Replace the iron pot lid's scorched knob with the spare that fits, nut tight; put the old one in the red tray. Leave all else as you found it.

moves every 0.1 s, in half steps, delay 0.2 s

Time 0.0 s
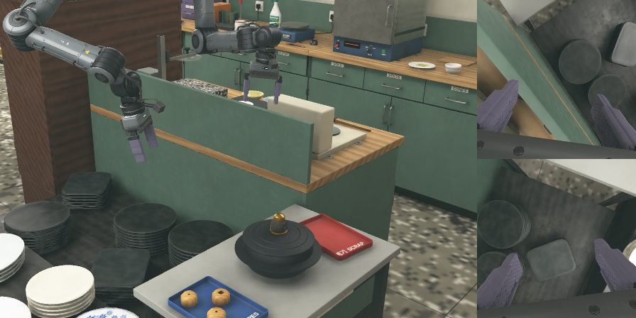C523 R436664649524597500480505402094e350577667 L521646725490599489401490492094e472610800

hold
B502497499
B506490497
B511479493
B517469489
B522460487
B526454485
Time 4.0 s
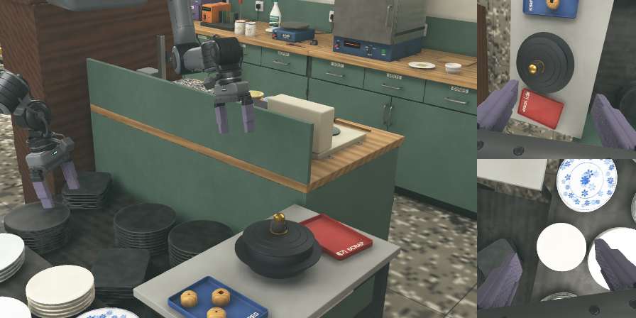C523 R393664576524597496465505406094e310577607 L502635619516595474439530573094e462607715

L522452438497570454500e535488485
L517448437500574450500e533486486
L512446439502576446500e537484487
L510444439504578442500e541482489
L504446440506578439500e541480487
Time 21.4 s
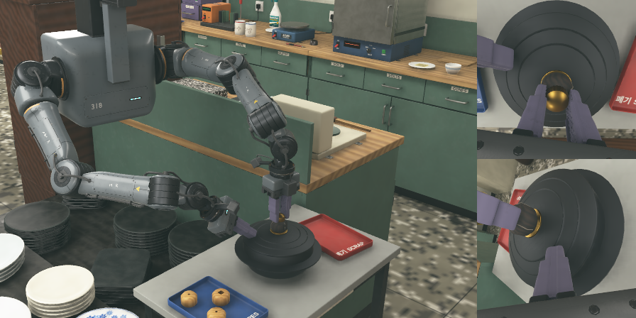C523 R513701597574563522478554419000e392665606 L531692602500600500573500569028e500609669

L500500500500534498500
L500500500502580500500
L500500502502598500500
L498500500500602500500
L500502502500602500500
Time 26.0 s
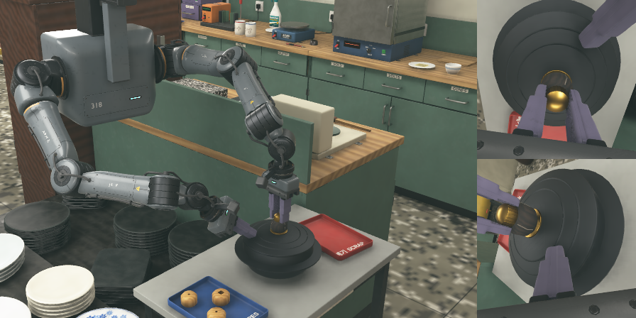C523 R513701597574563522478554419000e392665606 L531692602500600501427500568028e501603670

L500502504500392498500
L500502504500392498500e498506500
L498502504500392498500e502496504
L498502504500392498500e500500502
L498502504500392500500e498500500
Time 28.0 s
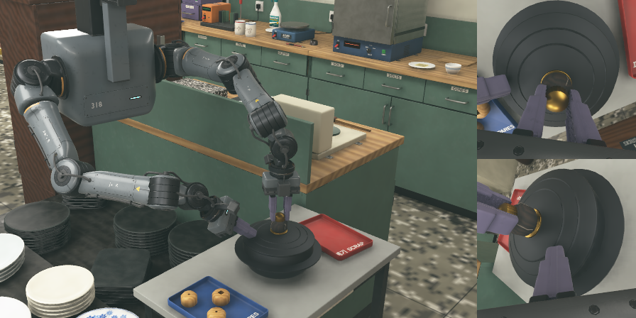C523 R513701597574563522478554419000e392665606 L531692602500600500597500523028e501608669

L500500502500392498500
L500500502500398498511
L500500502500432498500
L500502502502476500500
L500502502502536500500e502486500
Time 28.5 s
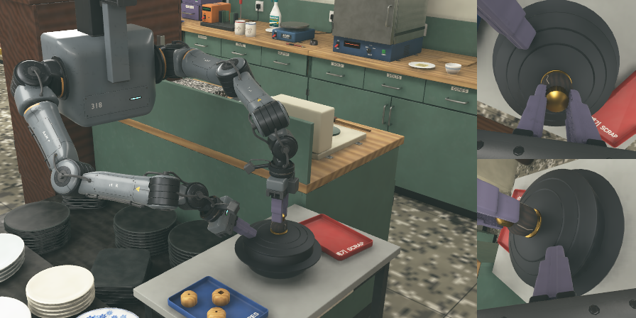C523 R513701597574563522478554419000e392665606 L531692602500600500532500595028e500611668

L498500502500586500500
R498518500 L500500504500606500500
L498500500500608502500
L500500500502608500500
L500500500502608500500
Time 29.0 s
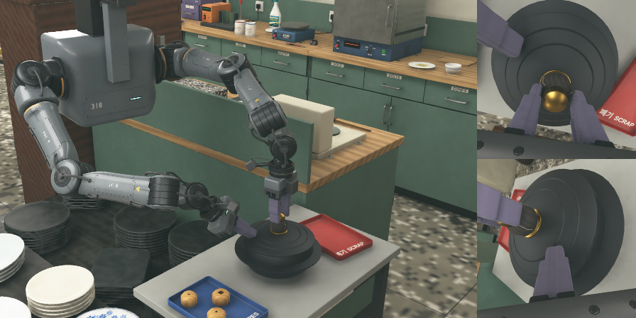C523 R513701597574563522478554419000e392665606 L531692603501600500567500574039e502607670

L500500500500608502500
L500500502500608502500e500494502
L500500502500608500500
L498502500500608500500e498500500
L500500502502606500500e500506498
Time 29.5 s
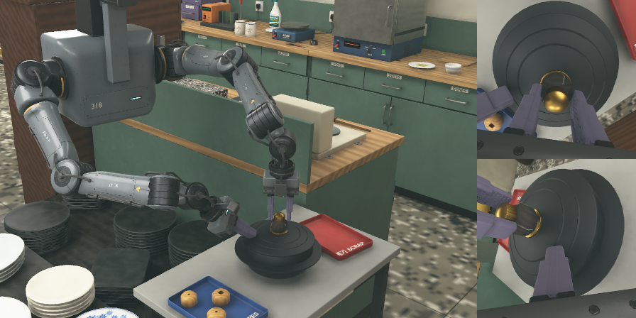C523 R513701597574563522478554419000e392665606 L531692603500600500598500481039e501603670

L498502502502606500500e498504498
L500500500500608500500e498500500
L500500500500610502500e500502500
L500500500500608502500e500500500
L498502500500608500500e498500500
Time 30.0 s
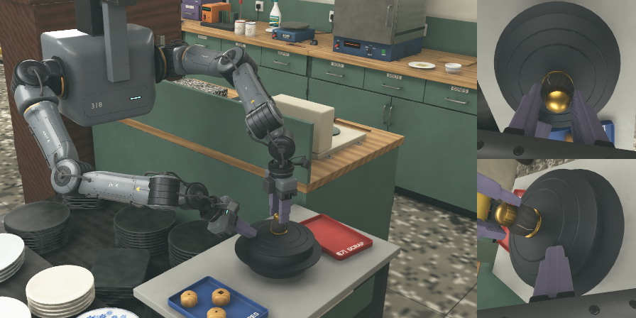C523 R513701597574563522478554419000e392665606 L531692603501600500534500406039e501603670

L500500502500608500500e500496502
L500500502502608500500e502500500
L500500502500608500500e498502500
L498502500500608502500e500502500
L500502500500608500500e502500502
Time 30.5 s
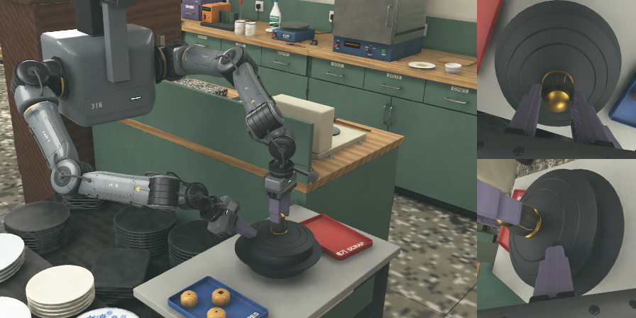C523 R513701597574563522478554419000e392665606 L531692603501600500437501422039e501603670

L500500500500610500500e498500500
L500500502502608502500e500500498
L498500502502608500500e496500498
L500500500500608500500e500502500
L500500500500608502500
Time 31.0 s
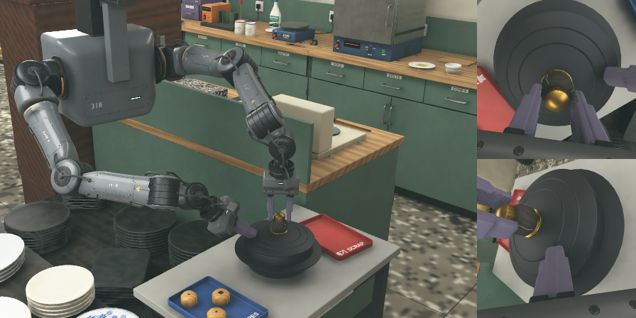C523 R513701597574563522478554419000e392665606 L531692603500600500401500514039e501603670

L500500502502608502500e500494500
L498500502502602500461
L498502500500568500500
L500500500500530500500
L500502502500510500500
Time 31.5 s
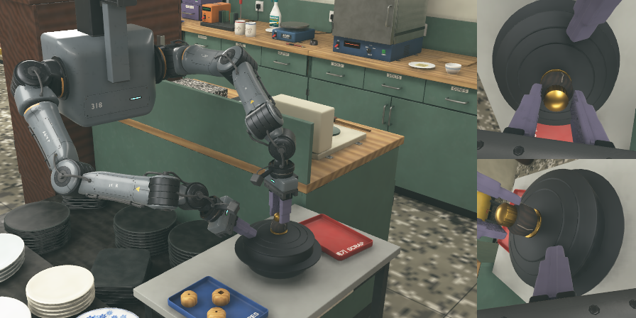C523 R513701597574563522478554419000e392665606 L531692603501600501460500592039e501602670

hold
hold
hold
hold
L498500502500454500500
L498500502500408500500
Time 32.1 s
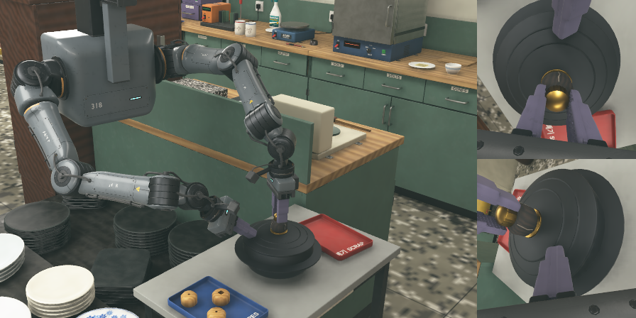C523 R513701597574563522478554419000e392665606 L531692602501600500474500596029e501601671

L498500502500392500500
L498500502498390500500
L498500502498390500500
L498500502500392500500
L498500502500392500500e498508496
